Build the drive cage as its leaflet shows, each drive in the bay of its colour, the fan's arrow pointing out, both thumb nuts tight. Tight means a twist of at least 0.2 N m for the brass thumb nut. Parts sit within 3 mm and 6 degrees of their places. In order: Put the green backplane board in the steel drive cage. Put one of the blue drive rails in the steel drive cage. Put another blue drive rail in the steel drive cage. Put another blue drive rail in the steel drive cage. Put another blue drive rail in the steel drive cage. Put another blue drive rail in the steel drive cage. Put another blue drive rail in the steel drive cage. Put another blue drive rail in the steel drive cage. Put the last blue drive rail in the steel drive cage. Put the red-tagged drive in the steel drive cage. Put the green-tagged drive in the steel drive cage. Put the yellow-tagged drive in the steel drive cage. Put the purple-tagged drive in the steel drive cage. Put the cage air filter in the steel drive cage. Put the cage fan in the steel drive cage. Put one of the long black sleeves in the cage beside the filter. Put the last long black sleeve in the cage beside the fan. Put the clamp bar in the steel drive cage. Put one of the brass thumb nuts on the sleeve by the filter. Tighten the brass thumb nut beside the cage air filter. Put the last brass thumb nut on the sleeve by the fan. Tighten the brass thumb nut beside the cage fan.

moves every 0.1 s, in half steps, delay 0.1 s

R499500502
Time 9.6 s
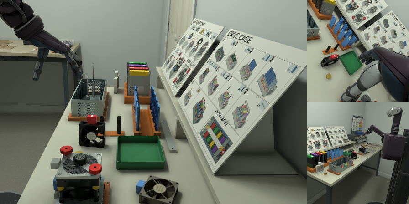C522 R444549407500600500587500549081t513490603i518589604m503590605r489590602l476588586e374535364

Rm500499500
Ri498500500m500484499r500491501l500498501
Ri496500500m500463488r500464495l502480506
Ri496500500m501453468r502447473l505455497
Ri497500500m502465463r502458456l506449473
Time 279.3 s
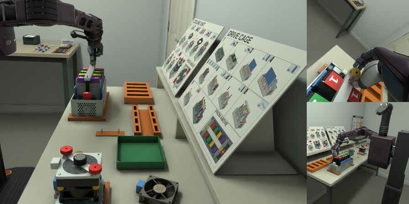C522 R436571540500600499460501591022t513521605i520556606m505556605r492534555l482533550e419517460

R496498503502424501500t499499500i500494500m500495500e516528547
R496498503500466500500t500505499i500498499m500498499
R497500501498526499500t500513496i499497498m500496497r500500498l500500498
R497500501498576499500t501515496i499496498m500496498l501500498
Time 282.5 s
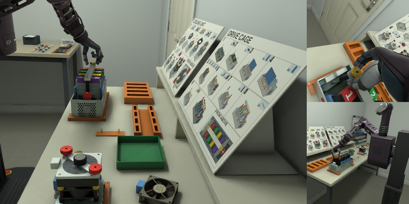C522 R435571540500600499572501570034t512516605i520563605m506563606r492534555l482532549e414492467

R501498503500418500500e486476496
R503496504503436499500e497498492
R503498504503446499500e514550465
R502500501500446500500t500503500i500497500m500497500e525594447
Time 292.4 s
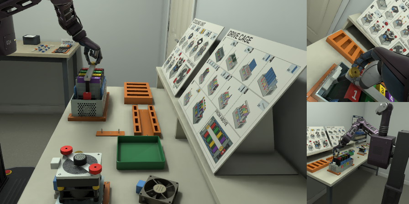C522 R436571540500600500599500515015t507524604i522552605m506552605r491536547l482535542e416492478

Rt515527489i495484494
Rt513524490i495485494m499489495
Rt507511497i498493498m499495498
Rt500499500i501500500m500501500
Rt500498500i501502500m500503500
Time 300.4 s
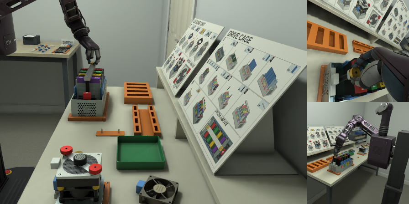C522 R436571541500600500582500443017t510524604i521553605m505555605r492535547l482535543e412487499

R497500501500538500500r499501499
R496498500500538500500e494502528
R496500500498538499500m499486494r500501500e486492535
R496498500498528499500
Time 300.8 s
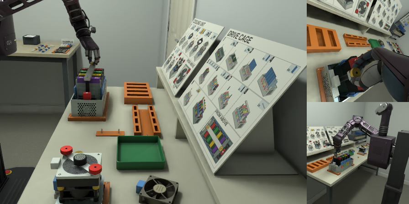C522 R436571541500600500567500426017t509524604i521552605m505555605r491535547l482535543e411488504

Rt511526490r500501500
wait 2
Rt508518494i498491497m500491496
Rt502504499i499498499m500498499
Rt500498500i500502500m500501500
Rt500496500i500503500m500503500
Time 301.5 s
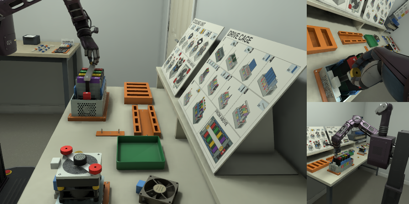C522 R436571541500600499563499422020t508523604i521554606m505557605r491536547l482535543e410488505

Rt501494500i500507500m500506500r500499501l500500501
Rt503491500i500511499m500509499r500498503l501498502
Rt503494501i499508500m500505500r500497504l501498503
Rt503497500i499503500r500499505l501498503
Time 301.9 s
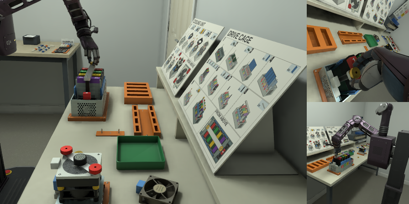C522 R436571540500600499563500422035t510516604i521563605m505564605r492534549l482534544e410488505

Rl500499505
Rt501501500r500501503
Rr500500502
Rr500500502
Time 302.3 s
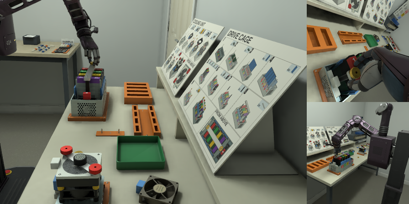C522 R436571540500600499563500422037t512515604i520564605m505564605r492534554l482532549e410488505

hold
hold
R498482499e492484498
R499458497e481464493
R500444482500492500500
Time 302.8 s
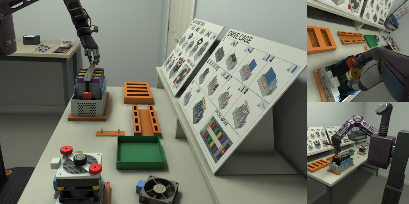C522 R436567540500600499563500422036t512515604i520564605m505564605r492534555l482532550e409485505

R502448463500484500500e481452451
R506464441500474500500e478450439
R509484425500468500500e480456424
R509496414500462500500e485470409
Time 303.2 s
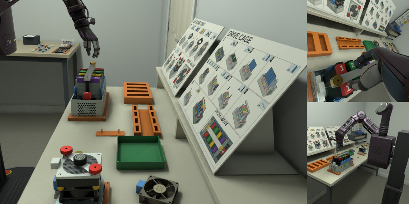C522 R437560530500600500574500433036t512515604i520564605m505564605r492534555l482532550e405476493

R509498409500460500500
R508498407500460500500
R508500407500460500500e489512367
R508500407500460500500e486534350
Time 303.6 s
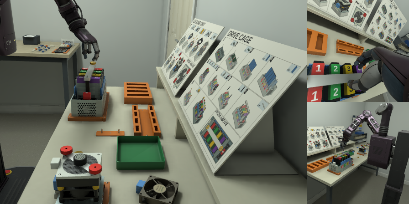C522 R439560511500600500590500457036t512515604i520564605m505564605r492534555l482532550e402474469

R509500409500460500500e479556342
R509500409498460499500e465578338
R509500409498460499500e449594344
R509500409500460500500e433604356
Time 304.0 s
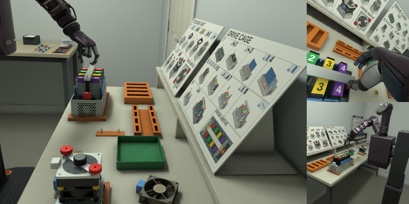C522 R442560490500600500599500488036t512515604i520564605m505564605r492534555l482532550e396489437

R509500409500460500500e423610376
R510500408498460499500e416608397
R510500408498460499500e417600422
R511500406498458499500e418584440
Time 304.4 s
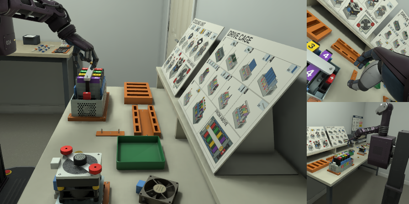C522 R444560471500600500599500515036t512515604i520564605m505564605r492534555l482532550e380510416

R511500406500458500500
R510500408500458500500
R509498409498458499500
R509498409498458499500
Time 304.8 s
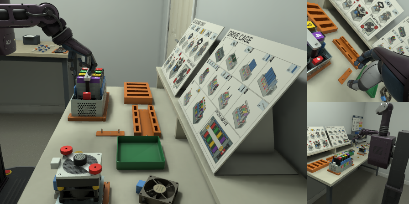C522 R446560454500600501592500540036t512515604i520564605m505564605r492534555l482532550e368520410

R510500408498458499500
R512500408498458499500
R512500408498458499500
R512514408498458499500
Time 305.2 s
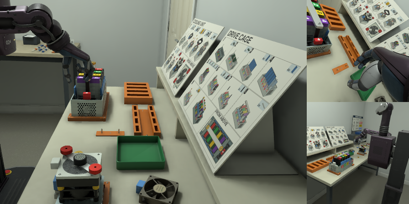C522 R448560435500600501577500564036t512515604i520564605m505564605r492534555l482532550e367521409

R511530410498460499500
R509558425498466499500
R507584442498474499500
R504604462498482499500
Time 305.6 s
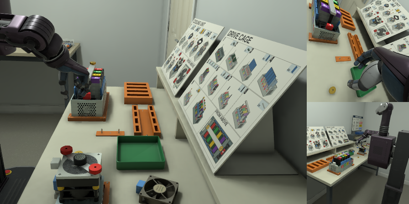C522 R450574418500600501558499581036t512515604i520564605m505564605r492534555l482532550e374521412

R501612483
R500612496
R499606502
R499586502498500499500e523544513
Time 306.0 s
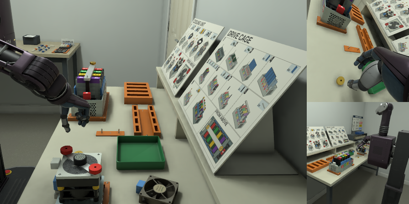C522 R450593417500600501556500583036t512515604i520564605m505564605r492534555l482532550e381527415

R497566501
R497540501
hold
R498502504
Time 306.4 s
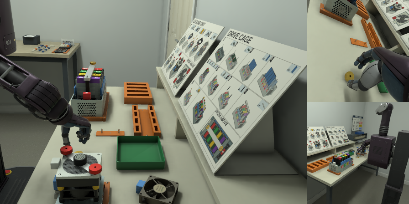C522 R450603416500600500556500583036t512515604i520564605m505564605r492534555l482532550e383532416

R498498504
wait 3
R499496502
hold
hold
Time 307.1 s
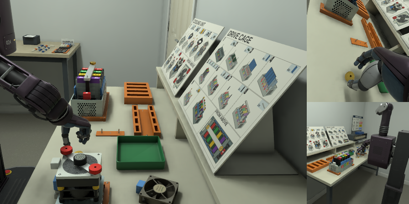C522 R450603417500600500556500583036t512515604i520564605m505564605r492534555l482532550e383532416

R499498502
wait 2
R505510503
R509522504e521524512
R509532504e517534515
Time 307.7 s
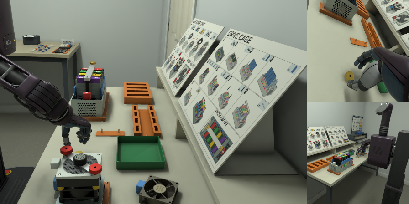C522 R451604417500600500556500583036t512515604i520564605m505564605r492534555l482532550e385534417

R503536504t500505500i500495500m500495500e512534512
R499530502e508526511
R497520501t500505500i500495500m500495500e506518507
R498508504t500504500i500494500m500495500e503510504
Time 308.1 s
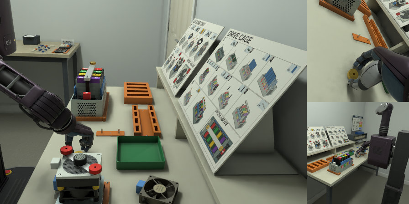C522 R452611417500600500556500583028t513519605i520560605m505560605r492534555l482532550e386539419

R498502504t500504500i500494500m500495500
Rt500505500i500494500m500494500
Rt500500499i500498500m500494500
Rt500504499i499497499m500498499
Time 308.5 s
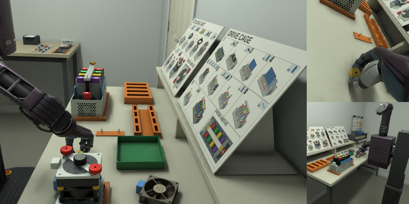C522 R452611417500600500556500583021t513521605i520554606m505554606r492534555l482532550e386540420

Rt501509498i499496499m500498498r500500498l500501499
Rt501512498i499496499m500498498l501500498
Ri499495499m500496499r500500497l501500498
Rm500495498l501500498
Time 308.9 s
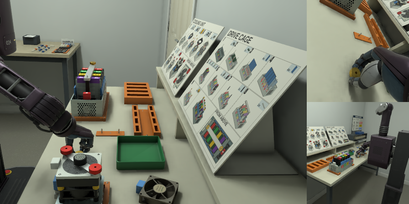C522 R452611417500600500556500583020t513522605i520554606m505555605r492534554l482533548e386540420

R499488502i499494498r500500498l501500498
R499472502r500500498l500500498
R497448501
R496426503m500496499r500500498l500500498
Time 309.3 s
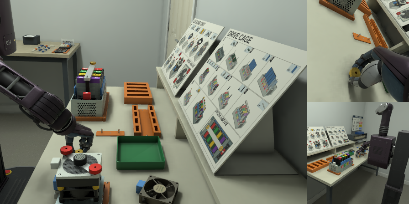C522 R452607417500600500556500583019t513522605i520554605m505554605r492534551l482533546e385537418

R496416503
R498418504r500500498l500501498
R499428502
R499446502500498500500
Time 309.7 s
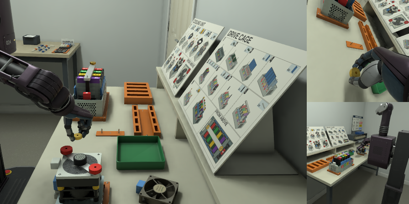C522 R452592417500600500556500583019t513522605i520554605m506554605r492534549l482533544e380531415

R499464502r500501499l500501499
hold
hold
hold
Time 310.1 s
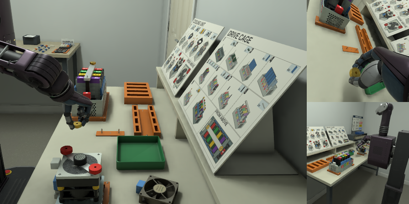C522 R452586417500600500556500583019t513522605i520554605m506554605r492535548l482534543e379529414

R498474504r499501499l500501500
R497448507500498500500
R496422522500490500500
R492416540500482500500
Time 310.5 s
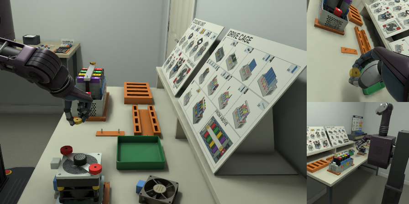C522 R452580417500600500555500584019t513522605i520554605m506554605r491535547l482535543e378527414

R492432560500472500500
R490458575500464500500
R489478581500460500500
R488490583499460502500
